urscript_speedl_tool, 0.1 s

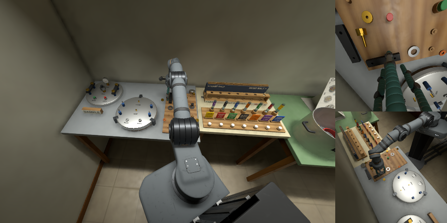R 22 772 783, -7 100 0, 44 4 -90, 60. Base. Head -28 51. Camera 832, 0 78 63, 100 0 0

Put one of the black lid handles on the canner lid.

speedl(in_tool([0.000, 0.000, 0.000, 0.00, 0.00, 0.00]), a=5)
rq_move(135)
set_base([0.000, 0.000, 0.00])
set_head([0.00, 0.00])
